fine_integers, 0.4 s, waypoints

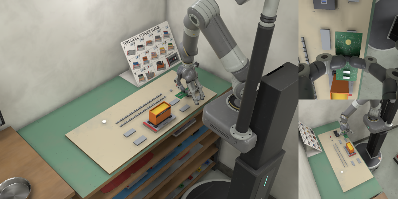R 430 -3 129, -1 1 -100, -99 -11 1, 5, tips 0 -16 158, 30 96 175, 0 12 160, -30 108 170. Base. Camera -597 1073 1278, 61 -48 -63, -63 -78 0
42971,-263,12860,-23341,20984,178,454,0,-1615,15802,3034,9602,17541,0,1170,15994,-3034,10780,17046,0,0,0

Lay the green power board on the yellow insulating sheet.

42741,10030,14268,-23462,21135,474,0,0,-1193,15535,3034,9455,17635,0,468,15683,-3034,10778,17064,-5,6,2
